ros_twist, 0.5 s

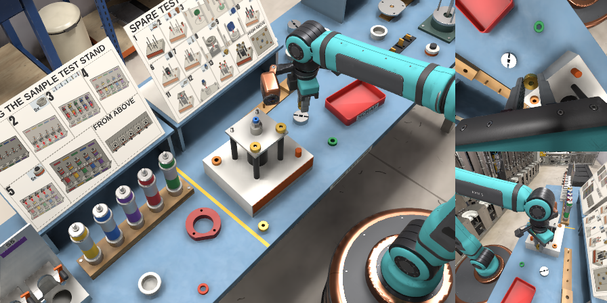R 496 -104 150, -1 1 -100, -64 77 1, 24. Camera 134 782 1216, 35 -49 -80, -86 -50 -7

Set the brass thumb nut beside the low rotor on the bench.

twist: {linear: {x: -0.040, y: -0.054, z: -0.178}, angular: {x: 0.01, y: 0.00, z: -1.53}}
gripper: {position: 0.000}
